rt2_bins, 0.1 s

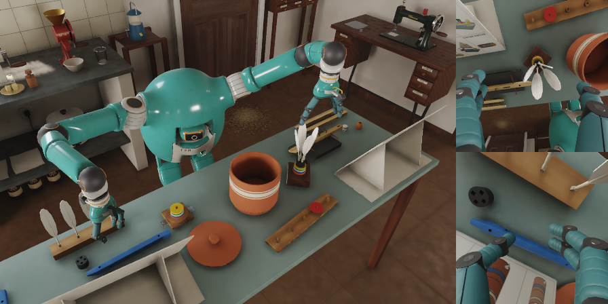R 519 -418 88, -1 0 -100, -69 72 0, 47, tips 0 -33 145, 12 32 146, -12 32 146. L 505 352 318, -1 0 -100, 0 -100 0, 126, tips 0 75 145, 12 -74 147, -12 -74 147. Base. Camera 1309 -354 1007, -70 31 -64, 40 92 0

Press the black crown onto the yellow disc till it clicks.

0 131 110 127 127 129 118 159 128 128 128 128 128 128 128 128 128 128 128 128 128 128 128 0 128 128 128 128 128 128 128 128 128 128 128 128
